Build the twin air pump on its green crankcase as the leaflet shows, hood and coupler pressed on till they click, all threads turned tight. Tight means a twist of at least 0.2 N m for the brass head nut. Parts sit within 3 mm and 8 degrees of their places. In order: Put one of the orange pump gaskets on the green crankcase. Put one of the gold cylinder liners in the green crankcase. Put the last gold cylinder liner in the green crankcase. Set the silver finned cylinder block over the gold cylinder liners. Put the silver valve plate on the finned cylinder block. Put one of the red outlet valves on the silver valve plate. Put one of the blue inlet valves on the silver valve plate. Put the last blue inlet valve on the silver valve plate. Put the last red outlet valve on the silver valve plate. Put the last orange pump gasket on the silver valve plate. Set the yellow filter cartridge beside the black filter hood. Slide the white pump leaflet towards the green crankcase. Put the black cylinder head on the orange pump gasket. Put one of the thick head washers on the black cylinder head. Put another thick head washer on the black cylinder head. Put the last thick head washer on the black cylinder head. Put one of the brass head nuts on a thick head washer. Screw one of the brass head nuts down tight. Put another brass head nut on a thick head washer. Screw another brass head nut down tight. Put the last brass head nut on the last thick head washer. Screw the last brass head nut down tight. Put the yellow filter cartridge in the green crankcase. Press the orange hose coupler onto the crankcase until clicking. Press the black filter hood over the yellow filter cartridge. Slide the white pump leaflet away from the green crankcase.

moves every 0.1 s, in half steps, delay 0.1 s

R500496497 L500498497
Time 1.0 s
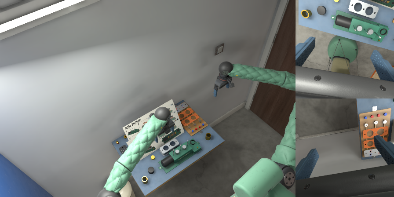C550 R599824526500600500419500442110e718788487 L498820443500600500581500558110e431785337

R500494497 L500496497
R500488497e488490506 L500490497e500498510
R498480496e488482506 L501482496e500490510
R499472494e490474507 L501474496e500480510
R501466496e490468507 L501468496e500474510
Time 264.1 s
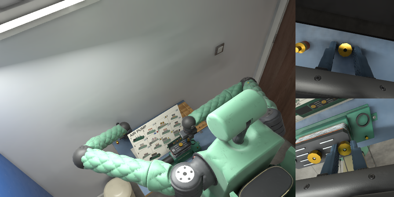C550 R537874463500600500589500545023e645814526 L418908498486596524586500551034e396775390

L503496499500500500496
L501496498500500500496
hold
L504496498499500502496
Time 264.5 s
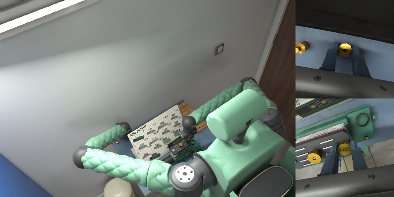C550 R537874463500600500589500545023e645814526 L418908498486596524586499551026e396775390

L503496499
L503496499500500500496
L501496498500500500505
hold
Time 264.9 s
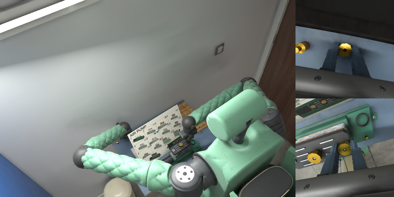C550 R537874463500600500589500545023e645814526 L418908498486596524586500551025e396775390

hold
hold
R503500499500502500512
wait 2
R502498497
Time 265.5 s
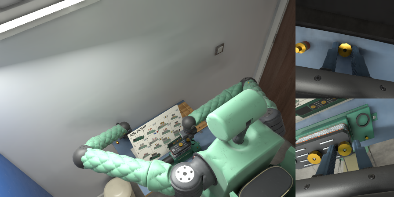C550 R537874464500600500590500544035e645814526 L418908498486596524586500551025e396775390

R502494497 L504494498
R502486497 L504482498
R502474501502498501500 L501468498
R502462508501494506500e504472512 L501450498
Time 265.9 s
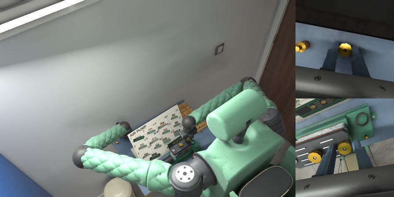C550 R537873463500600500590500544035e645814527 L419906498486596524586500551025e396775390

R503458521502486511500 L502436497
R502470540505472521500 L503416499e491456492
R501484559507462529500 L503400499e491448489
R504492570507456533500 L503388499e492444490
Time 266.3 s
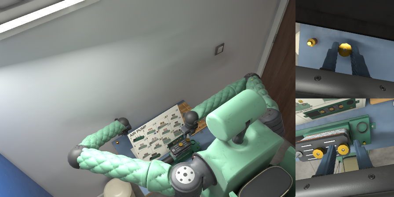C550 R536866470489599502582508557035e650807529 L418891498486596524586500551025e393767386

R502492576507450536500 L503382499e493444488
R501492573506450538500 L504386501e493446486
R500492575502450540500 L504386498500498500500e494452484
R502492569499450538500 L512392489500488500500e498456489
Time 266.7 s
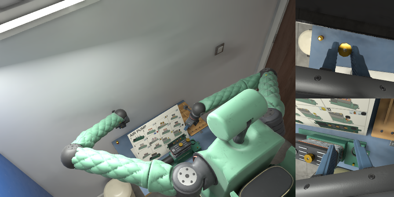C550 R536865485464593497552523582035e672796526 L419868498486596524586500551025e391754380

R501488566495452535500 L522394486500478500500
R501494559492456533500e538458494 L532418478498468499500
R502488554490462529500e519458501 L540430476500460500500
R504492548489464527500e507480500 L546446471500456500500
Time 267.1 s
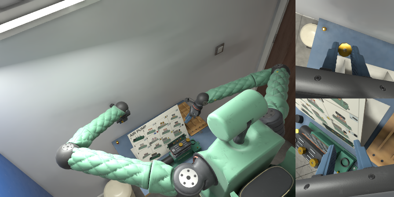C550 R537863500445580475512537592035e688784523 L425846494481596520573500569025e390742376

R505492547486464524500e503512495 L548458467500452500500
R504490544484464523500e496534492 L548466467498452499500
R504488544484462523500 L552474465498448499500
R506488545483460525500 L560476461500442500500
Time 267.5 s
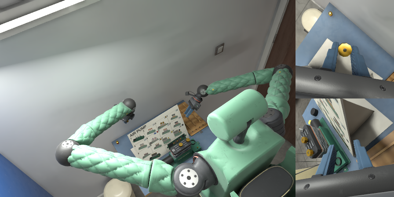C550 R538862510442568455485545588035e690786521 L434840488476596513548500588025e390740377

R508488546483460525500 L567480454500434500500
R508488539485466522500 L569484455500432500500e515504546
R504490527489476517500 L571488456500432500500e513504545
R502494511494488508500 L570494453500432500500e515512546
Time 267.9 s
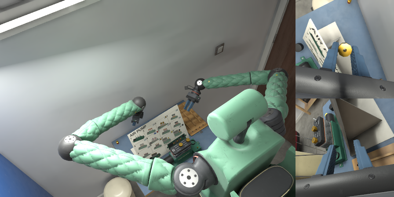C550 R539860520447551432454550573035e684794521 L450836479472596499497500600025e393739385

L573500453500430500500e515518546
L570506453500430500500e514526543
L568510456501432498500e513528538
L568516456499430497500e511530534
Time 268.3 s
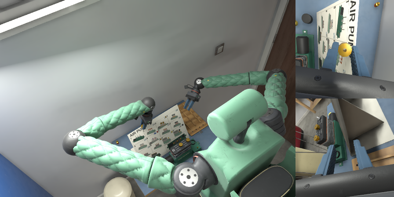C550 R539860521447550431452550572035e684795521 L464837471475596487454500589025e395742391

L568522459499432497500
L568526459500432500500
L566534460500432500500
L567538461500430500500e510548524
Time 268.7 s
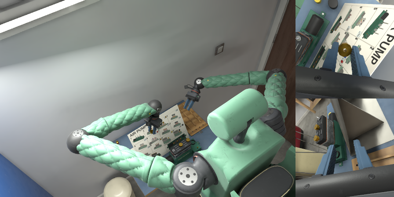C550 R539860521448550431452550572035e684795521 L478842463484596477417500556025e396748396

L567540461500432500500e508548517
L567542461500432500500e509552516
L569542462501430498500e508552510
L567546461501430498500
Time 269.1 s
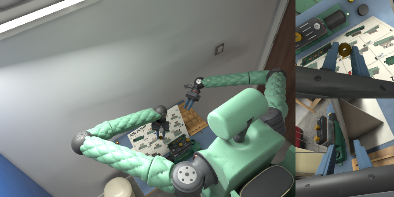C550 R539861520448550431452550572035e684795521 L494853454499596472400500503025e398761399

L564538466500432500500
L561540466500434500500
L555540472500442500500
L542538477501458498500
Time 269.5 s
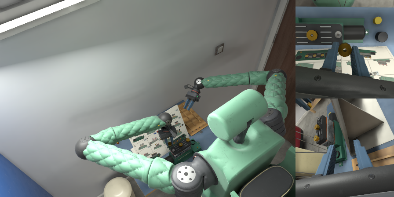C550 R539860521447550431452550572035e684795522 L506860449510596474408500462025e399769399

L528536483501472498500
L511530491e508522503
L502520497500496500500
L498508499
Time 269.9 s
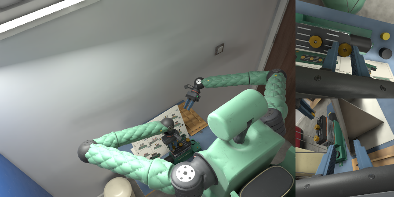C550 R539860521447550431452550572035e684795522 L511868446515596477415500447025e399777398

L499502497
hold
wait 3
R496498495 L498496496
hold
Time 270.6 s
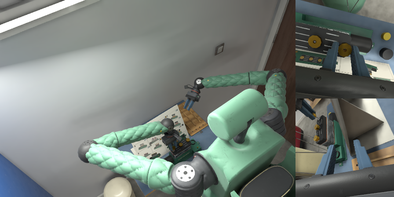C550 R539860521447550431452550572035e684795521 L511869447515596477415500447025e400778398

L498498496
R499496497
hold
hold
L499502497
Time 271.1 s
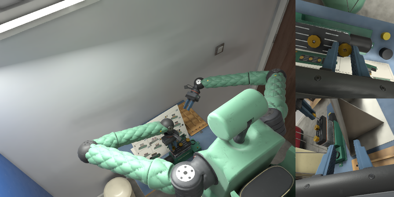C550 R539860520447550431452550572035e683795522 L511869446515596477415500447025e400777398

L498506496
L498510496
L498512496
L499512497
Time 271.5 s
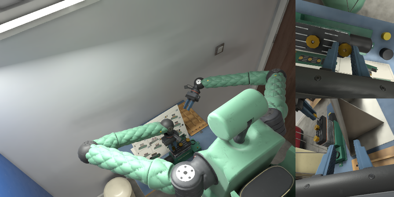C550 R539860520447550431452550572035e683795522 L510870446515596477415500447025e400778397

L499510497
L499506497
L501502496
hold
